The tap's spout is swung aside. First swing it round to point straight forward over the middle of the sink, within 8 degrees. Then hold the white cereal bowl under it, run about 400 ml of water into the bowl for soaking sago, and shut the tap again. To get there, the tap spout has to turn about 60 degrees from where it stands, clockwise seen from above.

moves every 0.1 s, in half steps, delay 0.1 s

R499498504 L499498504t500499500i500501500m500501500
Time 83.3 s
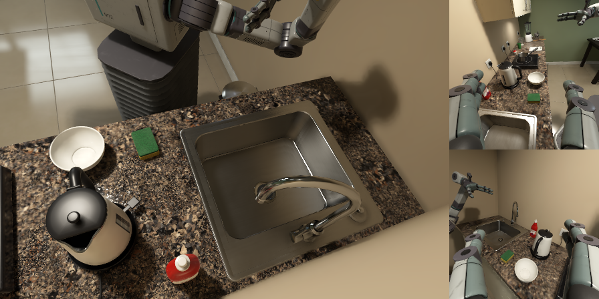C561 R379589390584507445447481417126t500425646i512574647m488574647e295647487 L513593389419529449453518586126t500575645i512426647m488426647e576661454

L500500498500496500500t500494500i500506500m500506500
L502502492502492500500t500488500i500512500m500512500
L504508480506484501500t500489500i500511500m500511500
L506516471508476502500t500491500i500511500m500511500
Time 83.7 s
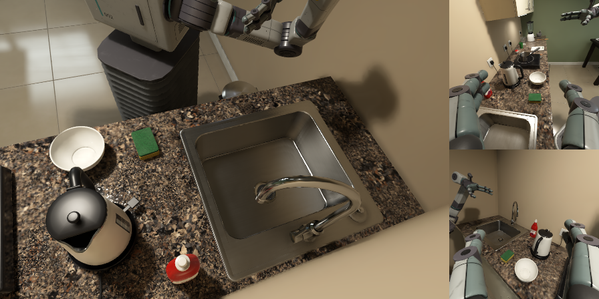C561 R379589390584507445447482417126t500425646i512574647m488574647e295646487 L514594387422530445448516584110t500564646i512437647m488437647e576661456

L508520463510470502500t500493500i500511500m500511500
L506522458512466502500t500495500i500511500m500511500
L507522455512464502500t500494500i500511500m500511500
L508522453512462502500t500493500i500511500m500511500
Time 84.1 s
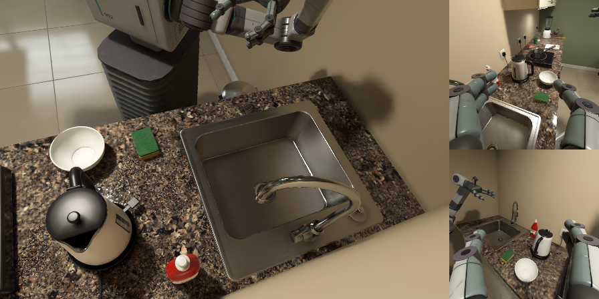C561 R379589390584507446447482417126t500425646i512574647m488574647e295647487 L516599377435534432430509571089t500556646i512450647m488450647e576659462

L510522453512462502500t500492500i500511500m500511500
L507522455510464502500t500492500i500504500m500504500
L507524455510464502500t500492500i500505500m500505500
L508524453512462502500t500491500e507458506
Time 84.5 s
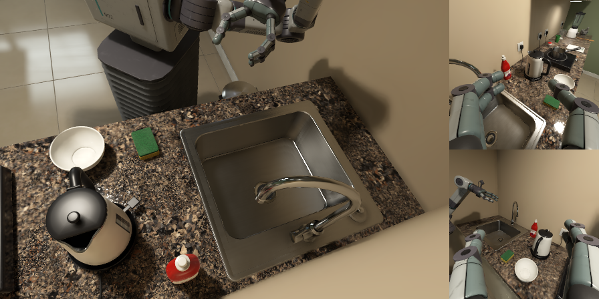C561 R379589390584507446447482417126t500425646i512574647m488574647e295647487 L518604367454539420414502551071t500547646i512459647m488459647e577652466

L508522453512464502500t500501500
L508522453512464502500t500491499i500510499m500510499
L508524453512464500500t500496500i500501500m500501500
L508524451512464500500t500491499i500505499m500505499
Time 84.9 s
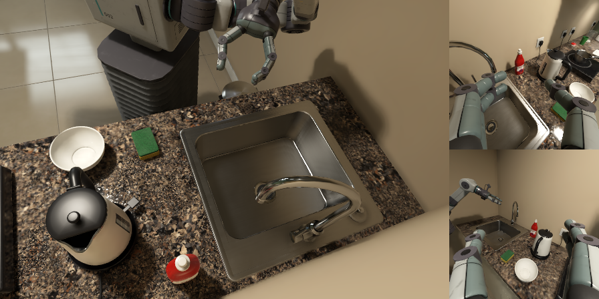C561 R379589390584507446447482417126t500425646i512574647m488574647e295646487 L520610356475546415404498527056t500539646i512466646m488466646e578642464

L508522453512464502500t500500499i500496500m500496500
L508522453512464502500t500501500
L508522453512462502500
L508522451512462502500e501454425
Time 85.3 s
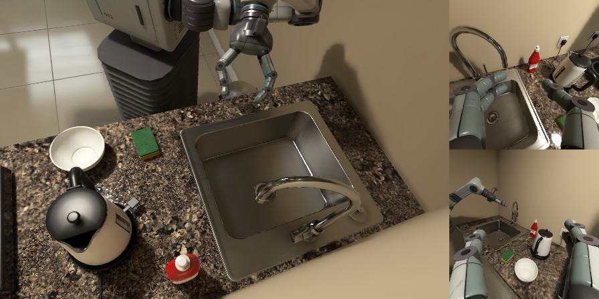C561 R379589390584507445447482417126t500425646i512574647m488574647e295646487 L522615345496553416400495501059t500539645i512463646m488463646e579630456

L508522451512464502500e499466416
L506522450512464502500e494474407
L508522451512464502500e490486400
L508522451512464500500e483494392
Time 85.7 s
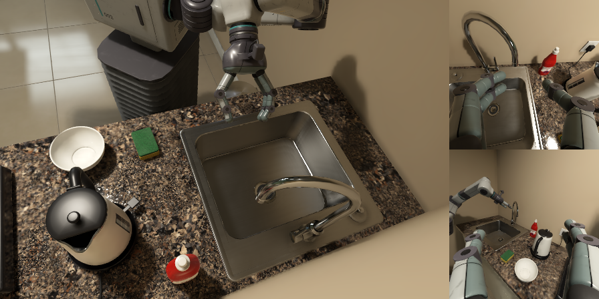C561 R379589390584507445447482417126t500425646i512574647m488574647e295646487 L524621335516561422403494476059t500539646i512462646m488462646e578624438

L508522451510464500500e478510389
L508524451510462500500e470522386
L508522449512462502500
L508522449512464502500
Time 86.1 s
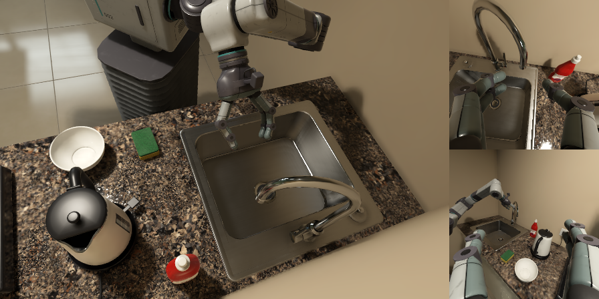C561 R379589390584507445447482417126t500425646i512574647m488574647e295646487 L527626324534567434413496451059t500539646i512462646m488462646e573628416

L507520455510466502500
L506518462508472500500
Re500502498 L504514468508476500500e464514444
L503510474506480499500e475496460
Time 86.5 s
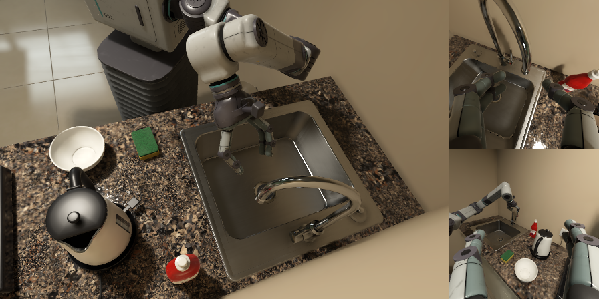C561 R379589390584507446447482417126t500425646i512574647m488574647e295646487 L528631315545572447425499434059t500539646i512462646m488462646e565634400

Re500504498 L504504480504484501500e482482476
Le490486488
L502498498500496500500
hold
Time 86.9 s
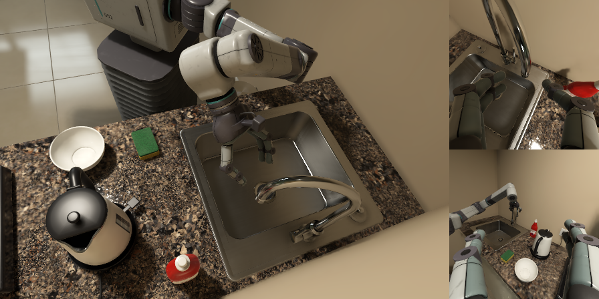C561 R379589390584507445447481417126t500425646i512574647m488574647e295646487 L529632312549573452430500429059t500539646i512462646m488462646e562632397

L499498504
L500498502t500498500i500502500m500502500
L505506497t500492500i500508500m500508500
L512516490t500488500i500512500m500512500
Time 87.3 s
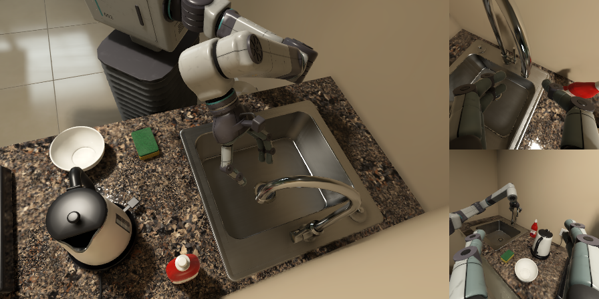C561 R379589390584507446447482417126t500425646i512574647m488574647e295647487 L529633312549573452430500429055t500536646i512465647m488465647e562632397

L520528484t500488500i500512500m500512500
L523534478t500488500i500512500m500512500
L525536477t500488500i500512500m500512500
L525536477t500497500i500502500m500502500
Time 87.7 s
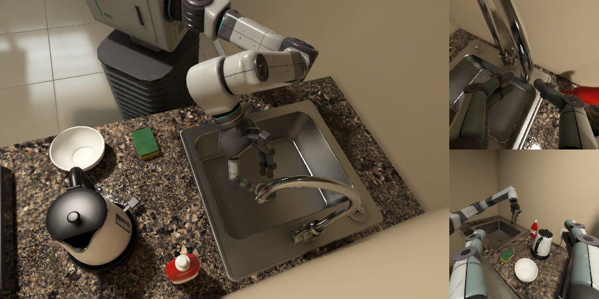C561 R379589390584507446447482417126t500425646i512574647m488574647e295647487 L534640307549573453430500429024t500521646i512479647m488479647e564633399

L522532480498498500500t500493498i500505499m500505499
L518526483t500499500i500504500m500504500
L512514492t500495498i500503499m500503499
Lt500492497i500505498m500506498
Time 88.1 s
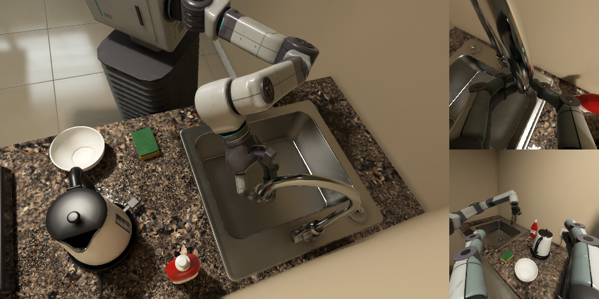C561 R379589390584507446447482417126t500425646i512574647m488574647e295647487 L537646303549573453431500428018t500519645i512484646m488482647e565634400

L502498502t500489496i500506498m500508497
L501498504t500491497i500504499m500506498
L503498515500504500500t500493498i500501500
L508496530500508500500t500492498m500507498
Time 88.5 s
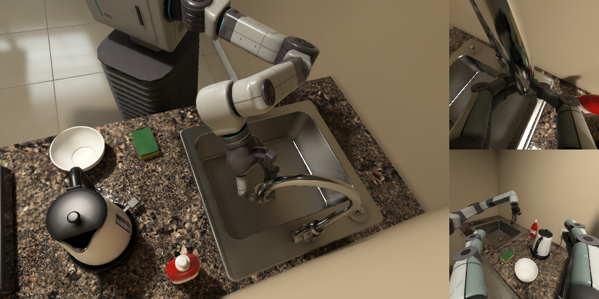C561 R378589390584507446447482417126t500425646i512574647m488574647e295647487 L538646304549573452430500428015t500517645i512487645m488482646e566633401

L514496550500512500500t500491497i500502499m500508497
L520498561500514502500t500490496i500504498m500509497
L525498566500516502500t500490496m500510497
L529496567500518500500t500489496i500504499m500512497e536496585
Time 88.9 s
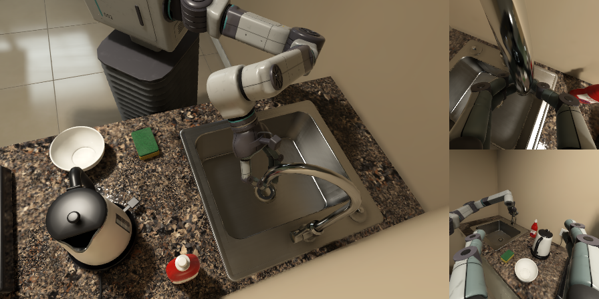C561 R379589390584507446447481417126t500425646i512574647m488574647e295647487 L541646315544573448423500436014t500516645i512488644m488482646e573631415

L532496566500518500500m500512496
L534496562500518500500m500513496
L539498559500518500500
L541496557500516502500
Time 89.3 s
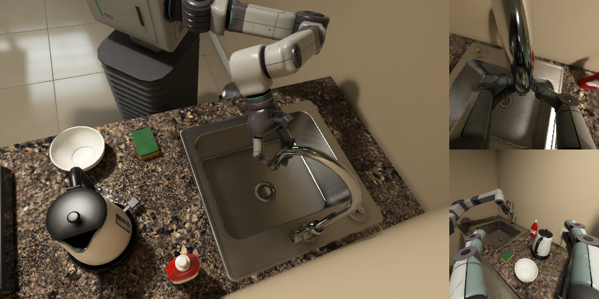C561 R379589390584507446447482417126t500425646i512574647m488574647e295647487 L549646326537572442416500446013t500515644i512488645m488481647e578631434

L546496554502516502500e510508590
L550496553502518502500i500505498m500515495e505514587
L552496547500518500500e500516580
L554496544500516500500e497516575
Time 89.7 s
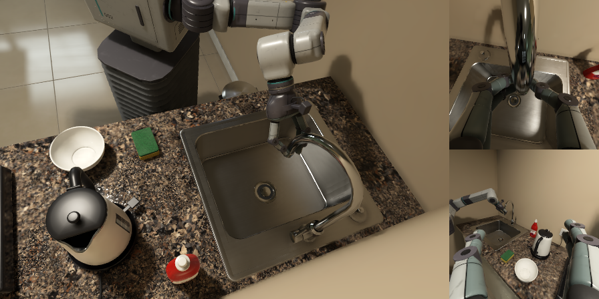C561 R379589390584507446447482417126t500425646i512574647m488574647e295647487 L560646335529573438410500457014t500515644i512487646m488480647e580633453

L547496538500514500500t500492497e494516558
L537496530500510500500
L518496520
L505496513m500512496
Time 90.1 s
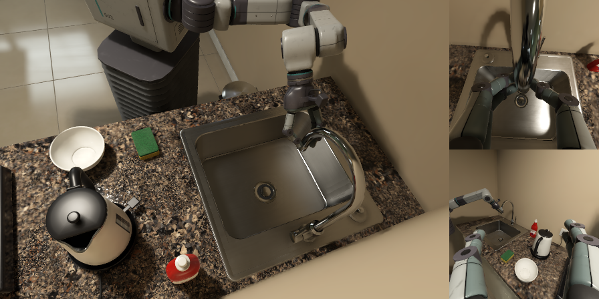C561 R379589390584507446447482417126t500425646i512574647m488574647e295647487 L568646339524572436406500465015t500516645i512486646m488482647e579636462

L500496510502500500500
hold
Lt500491497m500510496
Lt500493498i500505498m500508497
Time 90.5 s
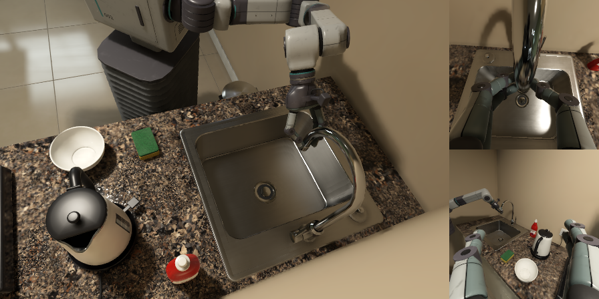C561 R379589390584507446447482417126t500425646i512574647m488574647e295647487 L568646340524573436406500465016t500517645i512486646m488482647e579636462

Lt500497499i500502499m500503499
L496494507t500500499i500499500m500499500
Lt500501499m500498500
L497494505t500501499i500499499m500497500
L491492516t500501500i500499499m500497500
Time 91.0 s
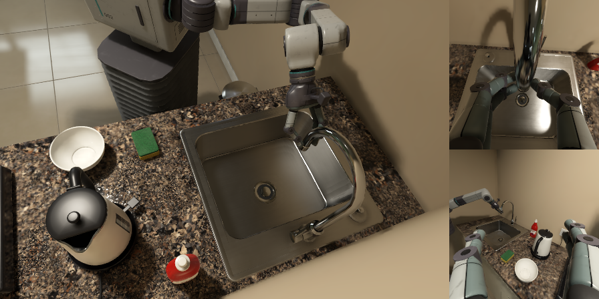C561 R379589390584507446447481417126t500425646i512574647m488574647e295647487 L568646340524573436406500465020t500519645i512483647m488481647e579635462

L480490529t500504500i500495499m500495500
L460488547498496500500t500505500i500494500m500497500
L438490555498494500500i500495500e496504522
L417498528495486497500i500498500e504492482
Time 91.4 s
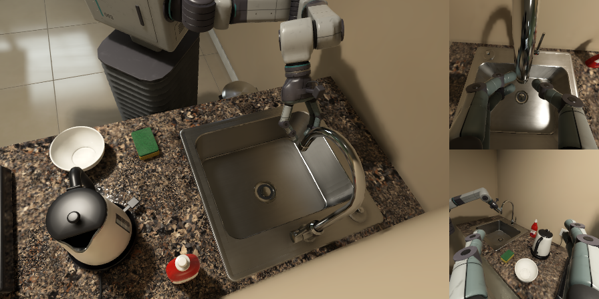C561 R379589390584507446447482417126t500425646i512574647m488574647e295647487 L562645347525573436407500463029t500523645i512478646m488477647e578636467

L403508484493478496500e512476421
L402516451491472494500i500501500e513468368
L405522434491470494500
L434522421489472494500
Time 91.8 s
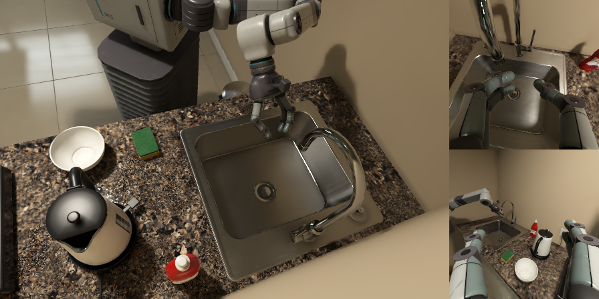C561 R378589390584507445447482417126t500425646i512574647m488574647e295647487 L543647343538568437414501449030t500524645i512477646m488477647e580631445

L465526411489472494500
L507526407491478494500
L541524410495484495500
R501496504 L567520414495488497500
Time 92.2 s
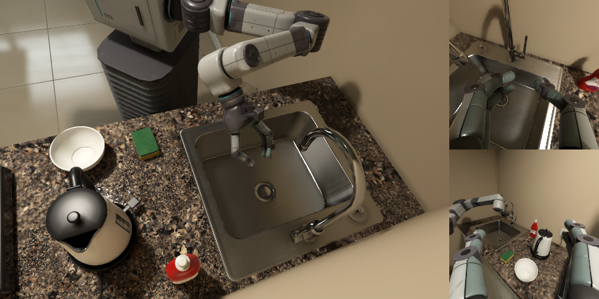C561 R378589390584507445447482417126t500425646i512574647m488574647e295647487 L539653324551563441424500435030t500524645i512477646m488477647e576630423

L572520419495492497500
L573518421495494497500
L566516428496494497500
L552512443496494497500
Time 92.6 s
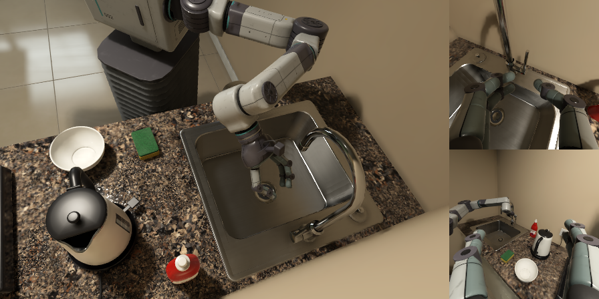C561 R379589390584507445447482417126t500425646i512574647m488574647e295647487 L553657307556560443429500430030t500524645i512477646m488477647e574631417

L537508460
L520500484498500498500
hold
hold
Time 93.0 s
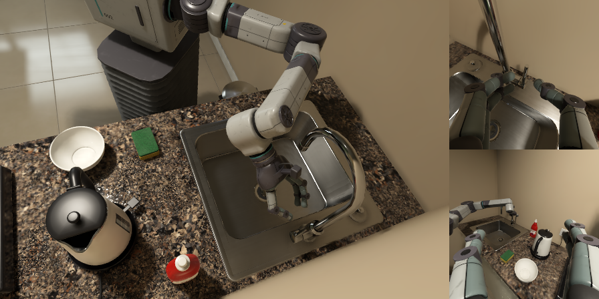C561 R379589390584507446447482417126t500425646i512574647m488574647e295647487 L560660299558559444430500428030t500524645i512477646m488477647e573632414

hold
L500496502
hold
hold
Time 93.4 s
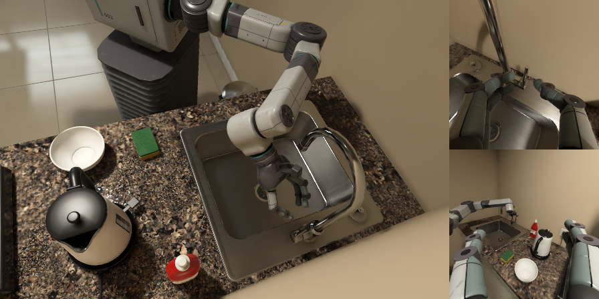C561 R379589390584507446447482417126t500425646i512574647m488574647e295647487 L560659299558559444430500428030t500524645i512477646m488477647e573632415

L499492504
hold
hold
hold
L505504497t500496500i500504500m500505499
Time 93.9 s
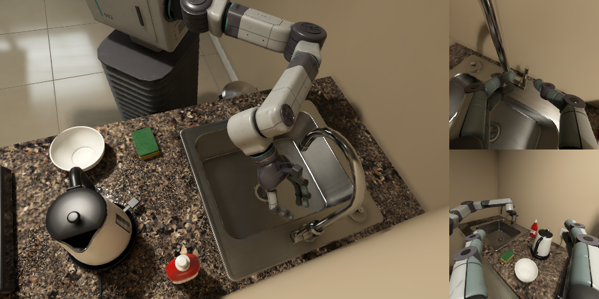C561 R379589390584507446447482417126t500425646i512574647m488574647e295647487 L560659299558559444430500429030t500524645i512477646m488477647e573632415

L513512488m500506499
L520520480t500496500i500505500m500505500
L523522476498498500500t500496500i500505500m500504500
L525524477t500496500i500504500m500504500
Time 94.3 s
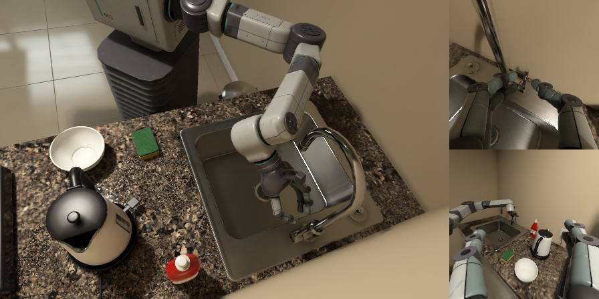C561 R379589390584507446447482417126t500425646i512574647m488574647e295647487 L564663295558559444431500428020t500519645i512482646m488483646e572632413

L523524476t500496500i500505500m500505500
L523520478t500496500i500505500m500504500
L518516483t500496500i500505500m500505500
L510508492500500500500t500501500i500505500m500505500
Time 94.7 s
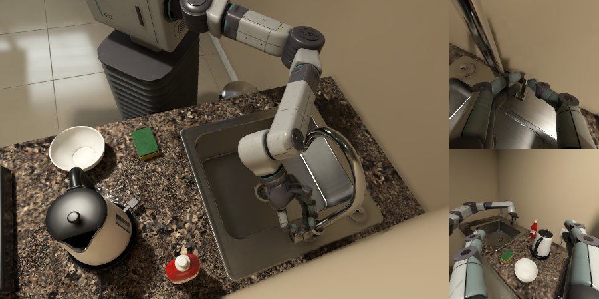C561 R379589390584507445447482417126t500425646i512574647m488574647e295647487 L568668290558558444431500428011t500516645i512488646m488488646e571633411

Lt500501500i500505500m500505500
Li500505500m500505500
Li500505500m500499500
Lt500494498i500503498m500503498
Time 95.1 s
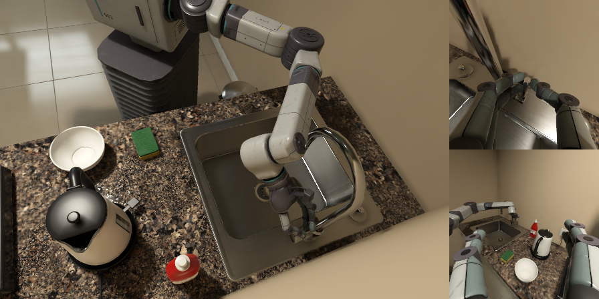C561 R379589390584507446447481417126t500425646i512574647m488574647e295647487 L569669290558559444431500428008t500517646i512494647m488491647e571633410

Lt500485494i500509495m500510495
Lt500477489i500514492m500517492
Lm500517492
Lt500485493i500509495m500513494
Li500508496
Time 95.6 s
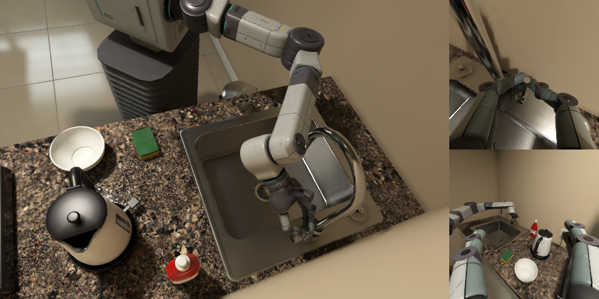C561 R379589390584507446447482417126t500425646i512574647m488574647e295647487 L569669290558559444431500428003t500514645i512496645m488492646e571634410

L498496508498500500500t500481491i500511494m500516493
L495496513494500499500t500479489i500513493m500518492
L494498517493500496500t500478488i500514492m500518491
L492498521491500496500i500514493
L492498521489500496500m500518491
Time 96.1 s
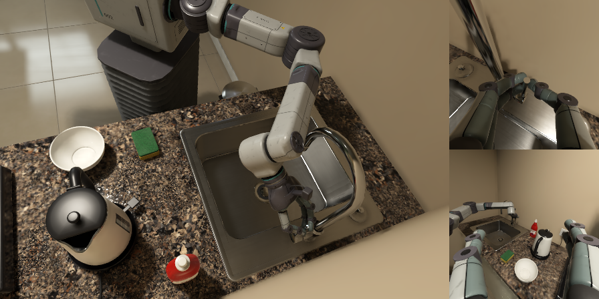C561 R379589390584507446447482417126t500425646i512574647m488574647e295647487 L568669291559556442431499428003t500514644i512496645m488492646e572633413

L492500521489500496500i500513493
L492500521491500496500
L491500523491500496500
L492500521490500498500e506504511
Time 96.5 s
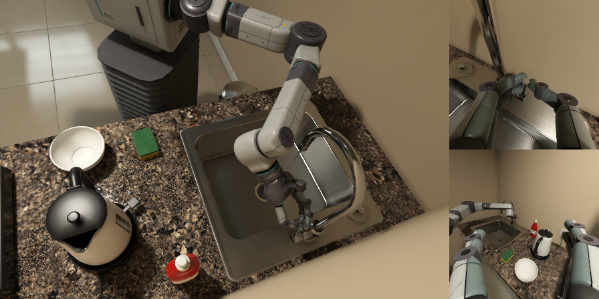C561 R379589390584507446447482417126t500425646i512574647m488574647e295647487 L567670294561550438431495428002t500513644i512497645m488492646e573631416

L492500521490500498500
L494498517492500498500
Lm500519490
hold
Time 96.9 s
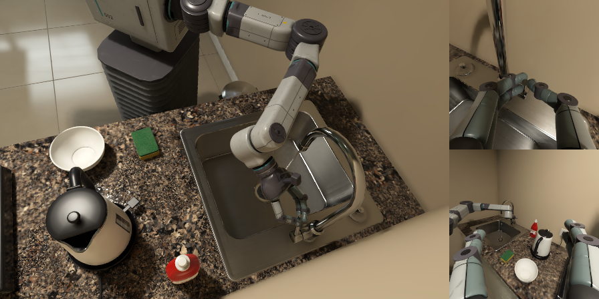C561 R379589390584507446447482417126t500425646i512574647m488574647e295647487 L566670297561545435430492429001t500513644i512498644m488492646e574632418

hold
Lt500480490i500511495m500520490
hold
hold
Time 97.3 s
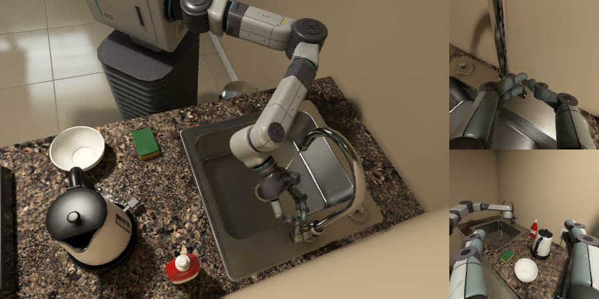C561 R379589390584507446447482417126t500425646i512574647m488574647e295647487 L566670297561545435430492429001t500513644i512498644m488492646e574632418

hold
hold
hold
hold
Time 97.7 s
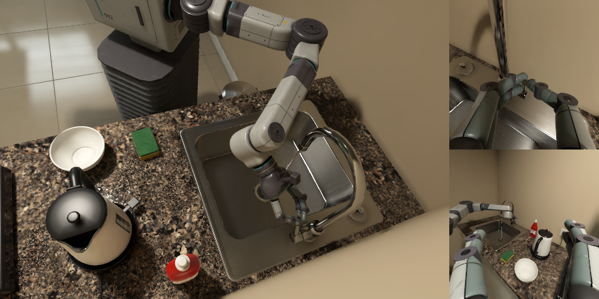C561 R379589390584507446447482417126t500425646i512574647m488574647e295647487 L566670297561545435430492429001t500513644i512498645m488492646e574632418

hold
hold
hold
Lt500487494i500506497m500513494
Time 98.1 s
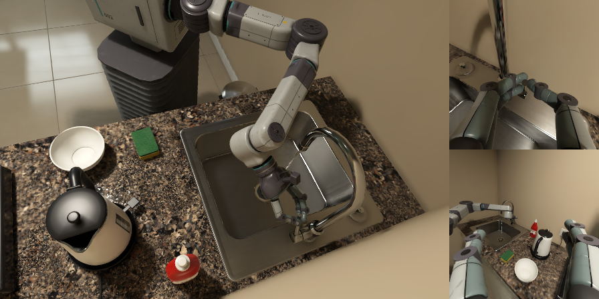C561 R379589390584507446447482417126t500425646i512574647m488574647e295647487 L566670297561545435430492429001t500513644i512498645m488492646e574632418

L499492506t500498499i500501499m500502499
L499490506t500501500i500499500m500499500
Lt500501500i500499500m500499500
Lt500501500i500498500m500498500
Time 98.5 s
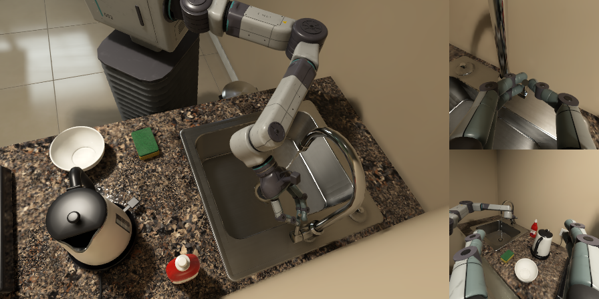C561 R379589390584507446447482417126t500425646i512574647m488574647e295647487 L566670297561545435431492428005t500515644i512496645m488490646e574632418

L497494505t500502500i500498500m500498500
L489488514t500508500i500488500m500490500
L476482526t500515500i500479500m500485500
L455474542500502498500t500518501i500471500m500481500
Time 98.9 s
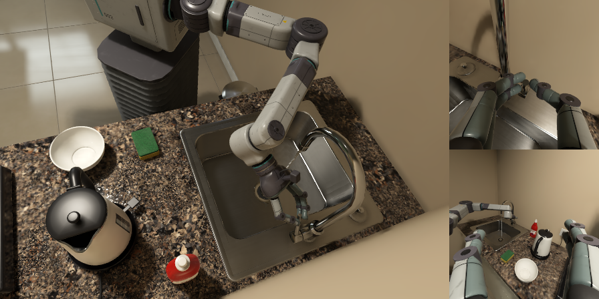C561 R379589390584507446447482417126t500425646i512574647m488574647e295647487 L565669298561545435430492429017t500521645i512489645m488484646e575631419

L437470550502506498500t500519501i500476501m500481500
L416474552506514501500t500518501i500480501m500481500
L406482550508520502500t500518500i500483501m500481500
R499498504 L399490547510526502500t500518500i500483500m500481500
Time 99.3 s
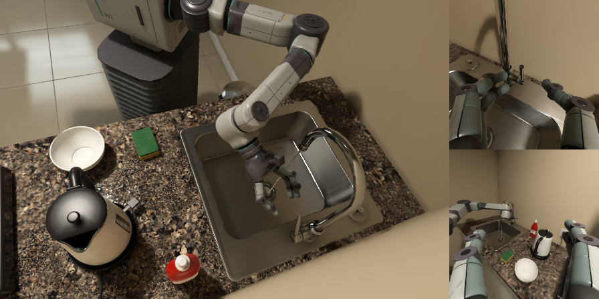C561 R379589390584507446447481417126t500425646i512574647m488574647e295647487 L550664308557547432426494433066t500544646i512460646m488461647e575630422

L398494540512528502500t500516500i500482500m500482500
L396494540512528500500t500519500i500482500m500482500
L394496540512528500500t500518499i500486500m500483499
L396496540512528502500t500510499i500489500m500485499e491514474
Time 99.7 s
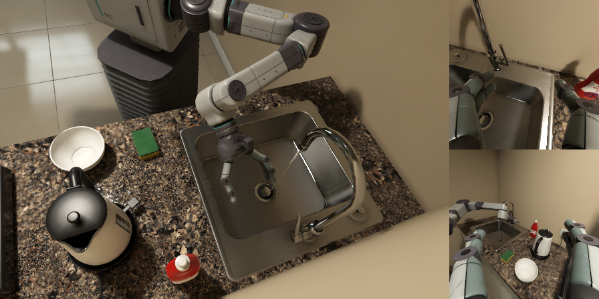C561 R379589390584507446447482417126t500425646i512574647m488574647e295647487 L529664316543553427414498448112t500567646i512438647m488438647e575630421

L396496540512528502500t500505500i500490500
L396494538512528502500m500496500
L396496538512530502500t500501500i500497500
L398496539512528502500
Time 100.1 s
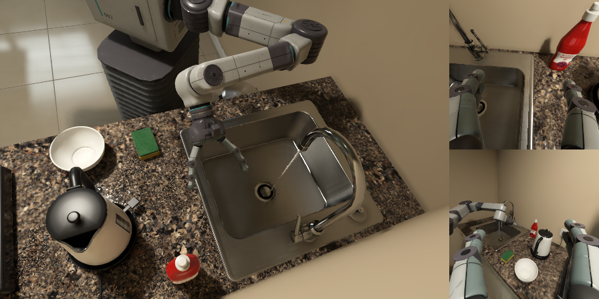C561 R379589390584507446447482417126t500425646i512574647m488574647e295647487 L507663324527560424406501466126t500576646i512426647m488426646e573632415

L396498540512528502500
L394498538512530500500
L397500536512530500500
L399502535512530500500
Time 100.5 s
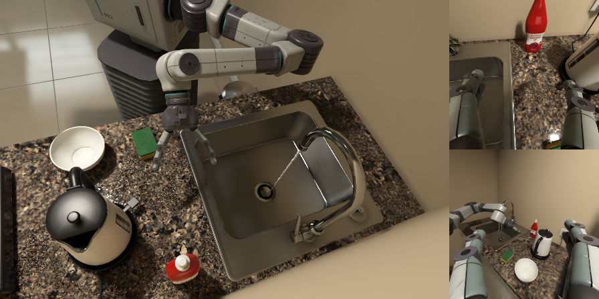C561 R379589390584507445447482417126t500425646i512574647m488574647e295647487 L486664331511566426401502487126t500575646i512426647m488426646e567635404

L395506536512530500500
L395508534510530500500e448516432
L396510532510528500500e444510434
L398512532512530500500e441512439
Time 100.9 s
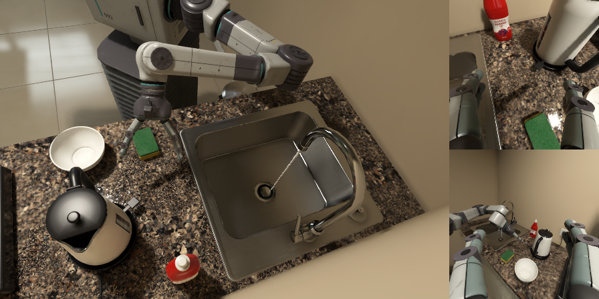C561 R379589390584507445447482417126t500425646i512574647m488574647e295647487 L464666338496572430400502508126t500575646i512426647m488426646e557638390

L396512532512530500500
L400518531511530498500
L396520530511530498500
L399522526511530498500
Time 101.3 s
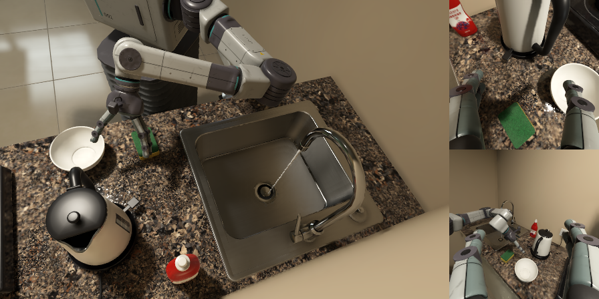C561 R378589390584507446447482417126t500425646i512574647m488574647e295647487 L443670344483577439404502529126t500575646i512426647m488426646e543641378

L399524526511530498500
L403526525511530498500
L412526523509526498500
L431520517506520499500
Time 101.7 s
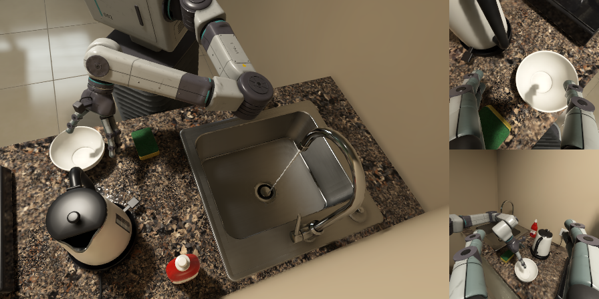C561 R378589390584507446447482417126t500425646i512574647m488574647e295646487 L422675349473582450412501548126t500575646i512426647m488426646e527646370

L455512509504514501500
L480504506502508500500
hold
hold
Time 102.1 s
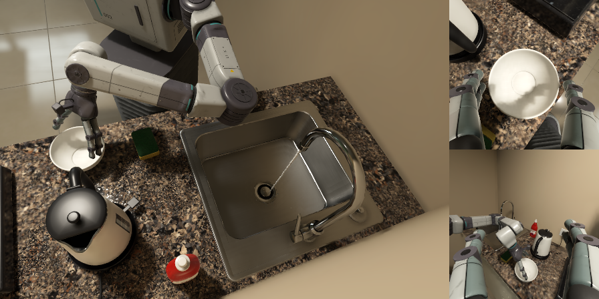C561 R378589390584507446447482417126t500425646i512574647m488574647e295646487 L413678351470584454417500555126t500575646i512426647m488426646e523647369

hold
hold
hold
L502498500
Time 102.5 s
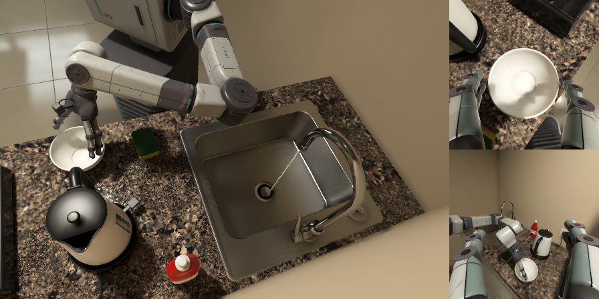C561 R378589390584507445447482417126t500425646i512574647m488574647e295647487 L413678351470584454417500555126t500575646i512426647m488426646e523647369

hold
hold
hold
Lt500502499i500499499m500498499
